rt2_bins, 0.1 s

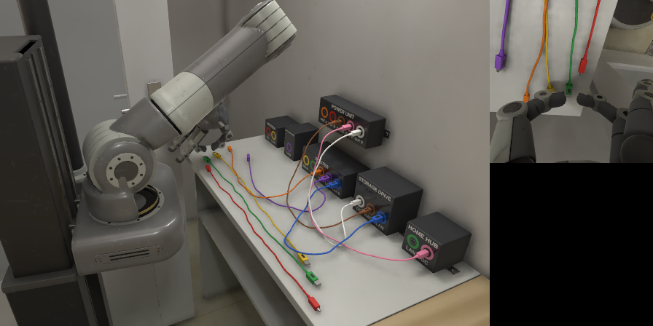R 309 503 57, -9 18 -98, -96 -26 4, 17, tips 0 -21 158, 30 119 162, 0 19 160, -30 122 159. Camera 123 -699 648, 22 85 -47, 97 -25 0

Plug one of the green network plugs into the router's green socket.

0 128 129 128 128 128 128 226 128 128 128 128 128 128 128 128 128 128 128 128
